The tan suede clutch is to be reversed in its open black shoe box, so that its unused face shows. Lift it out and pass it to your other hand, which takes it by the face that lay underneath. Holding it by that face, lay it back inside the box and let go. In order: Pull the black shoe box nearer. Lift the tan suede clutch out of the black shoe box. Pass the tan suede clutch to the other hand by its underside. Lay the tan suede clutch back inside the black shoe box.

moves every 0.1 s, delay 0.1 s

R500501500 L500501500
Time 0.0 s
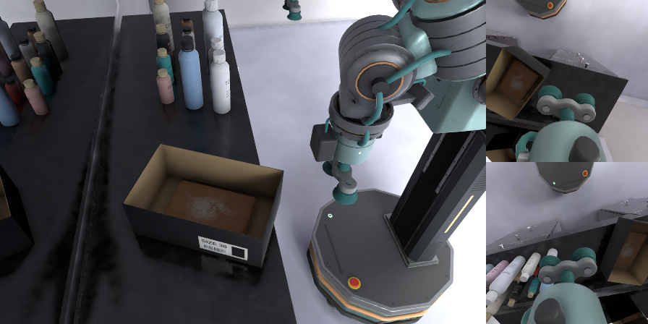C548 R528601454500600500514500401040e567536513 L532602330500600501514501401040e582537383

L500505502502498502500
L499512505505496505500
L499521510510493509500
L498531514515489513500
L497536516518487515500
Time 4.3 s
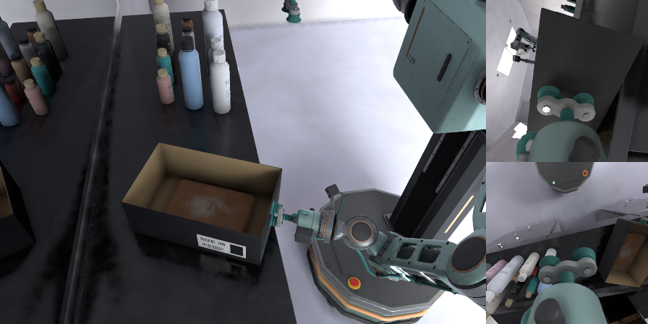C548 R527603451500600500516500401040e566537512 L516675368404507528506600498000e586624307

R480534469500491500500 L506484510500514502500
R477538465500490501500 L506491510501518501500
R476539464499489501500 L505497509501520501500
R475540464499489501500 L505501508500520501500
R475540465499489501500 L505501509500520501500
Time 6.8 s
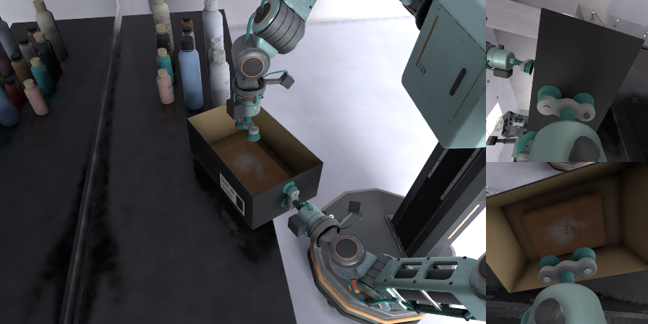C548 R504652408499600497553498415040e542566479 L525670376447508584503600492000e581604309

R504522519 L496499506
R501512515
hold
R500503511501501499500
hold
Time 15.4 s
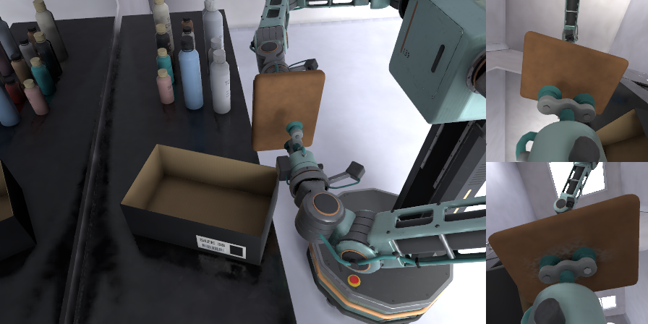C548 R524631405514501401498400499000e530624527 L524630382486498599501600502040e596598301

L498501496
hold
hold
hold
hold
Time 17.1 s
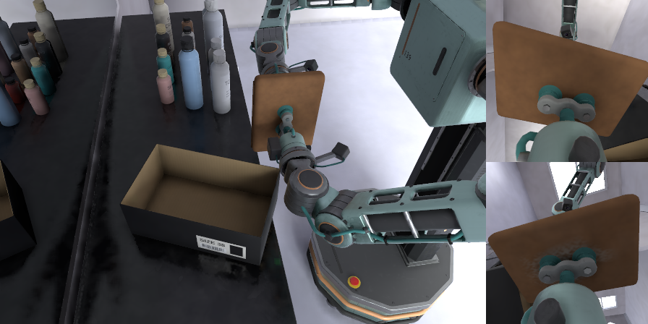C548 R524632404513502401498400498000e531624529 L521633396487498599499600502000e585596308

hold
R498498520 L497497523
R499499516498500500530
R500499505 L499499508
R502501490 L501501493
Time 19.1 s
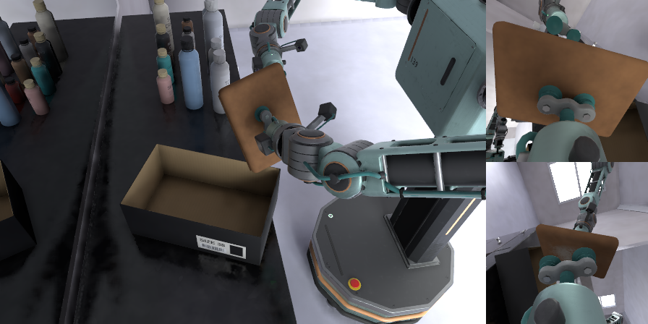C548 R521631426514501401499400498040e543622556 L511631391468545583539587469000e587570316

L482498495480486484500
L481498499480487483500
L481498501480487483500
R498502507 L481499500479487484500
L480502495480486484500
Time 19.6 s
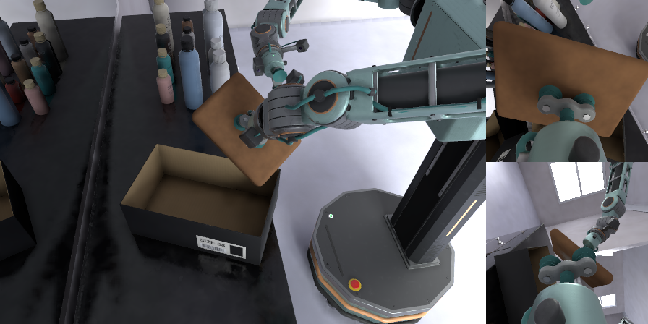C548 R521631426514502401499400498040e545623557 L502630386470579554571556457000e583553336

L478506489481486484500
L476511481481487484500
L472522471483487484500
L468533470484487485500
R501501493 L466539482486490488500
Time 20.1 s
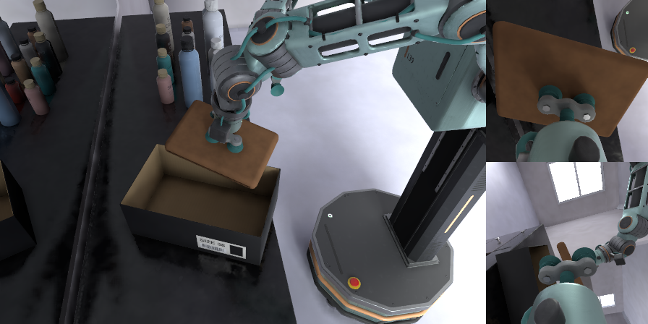C548 R521631427514501401499400499040e541622553 L489636380489598517592517465000e570551358

L467537497488494492500
L476528503492496495500
L486519501495498497500
R502500495 L495511496
L499505497
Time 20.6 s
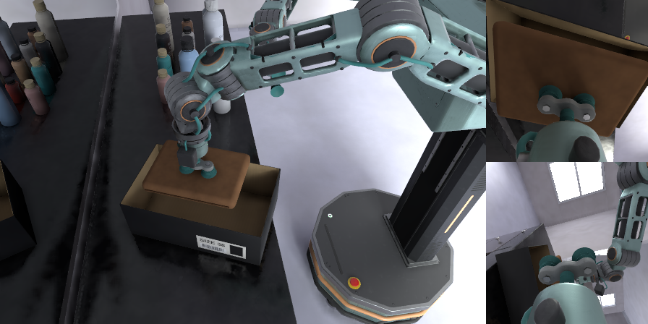C548 R521631427513501401499400499040e541622553 L476651376501600501597499474000e553571375

R500501500
hold
L500500502
hold
R501501497
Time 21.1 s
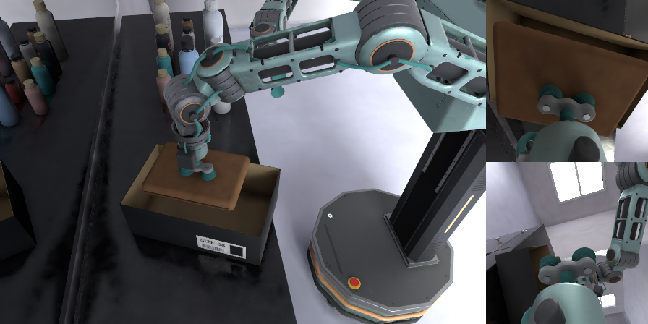C548 R521631427514501401499400499040e541622553 L476651376501600501596500474000e552572376

R501502497 L500500501
R501502497 L500500503
R501502496 L501500503
hold
R501501498
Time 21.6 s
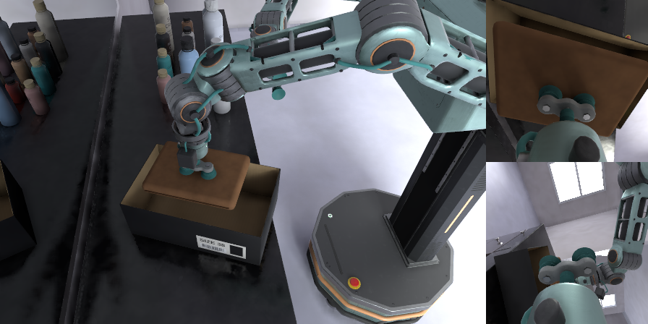C548 R521631425514501401499400499040e541622551 L476651377500600501596500474000e552572376

L500501500
hold
L500501501
L503508500
L506517500499500500500
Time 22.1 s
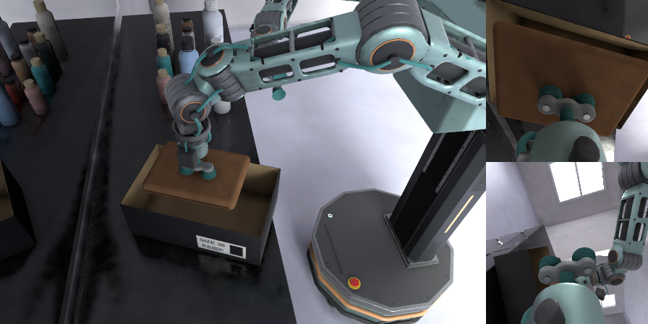C548 R521631425514501401499400499040e540622551 L476651377500600501596500474000e552572376

L506528499
L503536500
L501541500500500501500
L500542500
L500539499
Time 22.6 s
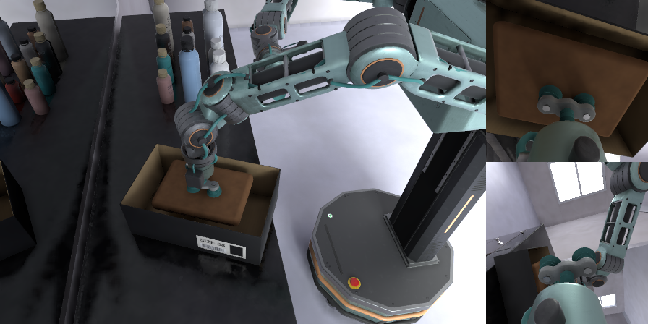C548 R521631425514501401499400498040e540622551 L478669377500600500596500473000e550578375

L500536499
L500527500
L500517500
L500508500
hold
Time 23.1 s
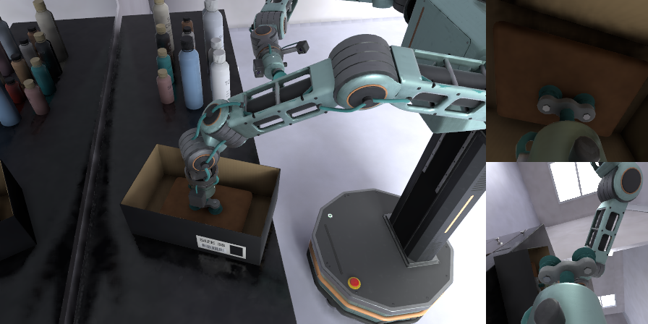C548 R521631425514501401499400498040e540622551 L478683377500600500596500474000e546588374

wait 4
L500500501
hold
hold
hold
L500502500
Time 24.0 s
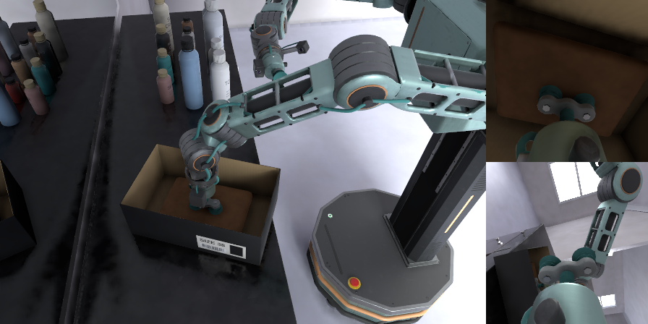C548 R521631425514501401499400499040e540622551 L478683377500600500596500474000e546588374

L500504500
L500506500
L500506500
L500506500
L500506500
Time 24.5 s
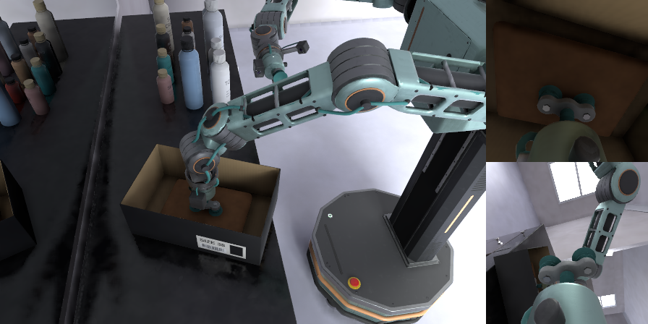C548 R521631425514501401499400498040e540622551 L478685377500600500596500474000e546590374

L500507500
L500500500
hold
L500500499
hold
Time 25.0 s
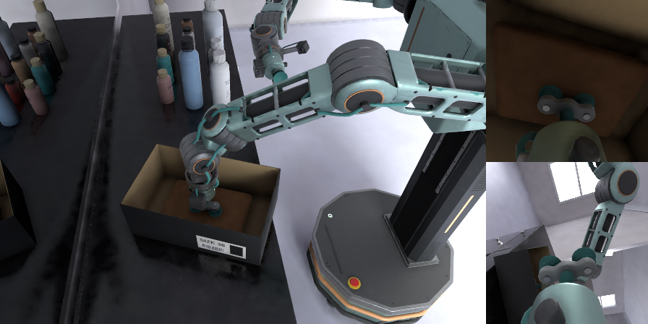C548 R521631425514501401499400498040e540622551 L478686377500600500596500473000e546591374

hold
hold
L500501500500500500530
hold
hold
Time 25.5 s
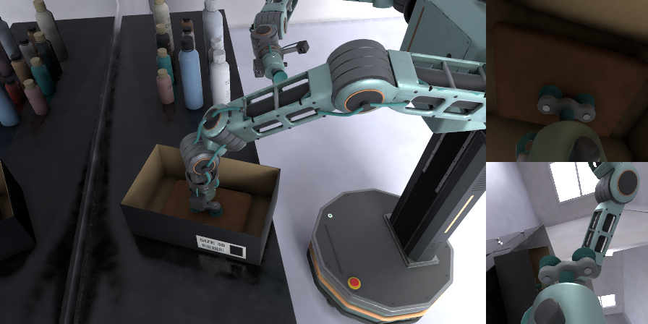C548 R521631425514501401499400498040e540622551 L478686377500600500596500474000e546590374

hold
L500498500
L500488500
L500474500
L500457499
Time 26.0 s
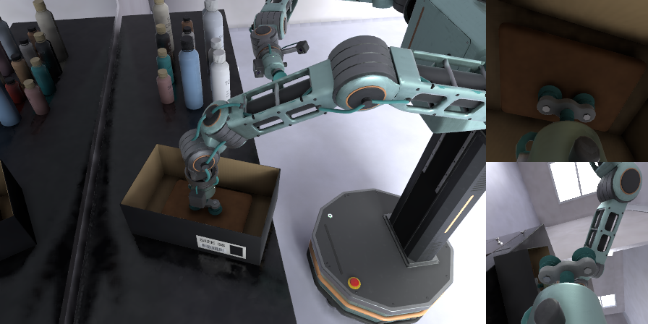C548 R521631425514501401499400498040e540622551 L478682377500600500596500474040e546589374

L502444499
L507440500
L516444500
L533455500
L547467501
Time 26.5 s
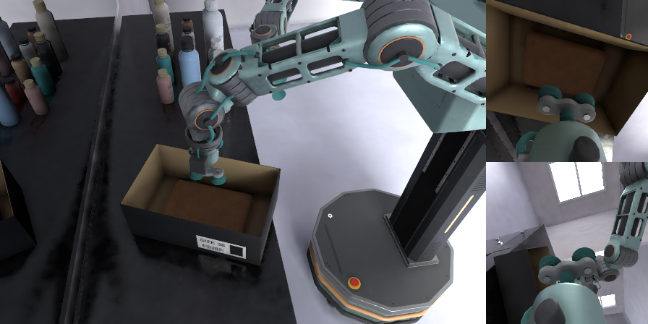C548 R521631425514501401499400499040e540622551 L483653377499600500596501473040e554569374

L551474501
L545478501
L532486501
L519493501
L508498500
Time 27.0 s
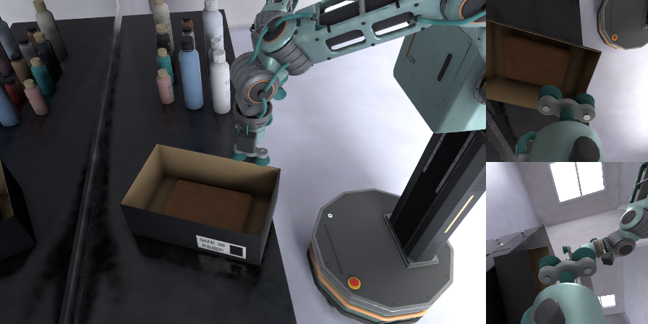C548 R521631425514501401499400499040e540622551 L504641377499600500596501473040e571548366

hold
L500502500
hold
hold
hold
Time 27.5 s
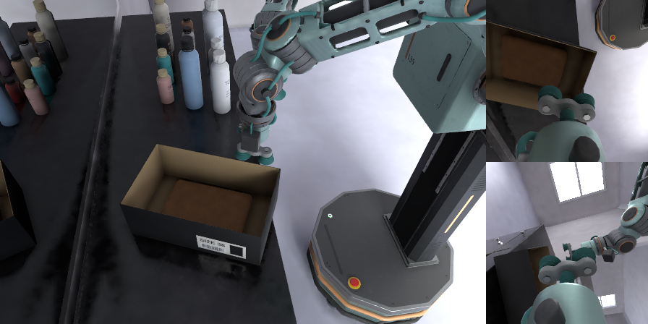C548 R521631425514501401499400498040e540622551 L505640377500600500596500473040e572547366

hold
hold
hold
hold
hold
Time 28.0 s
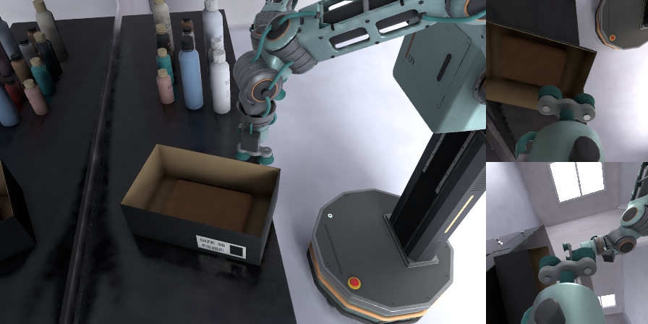C548 R521631425514501401499400498040e540622551 L505640377500600500596500473040e572547366

done
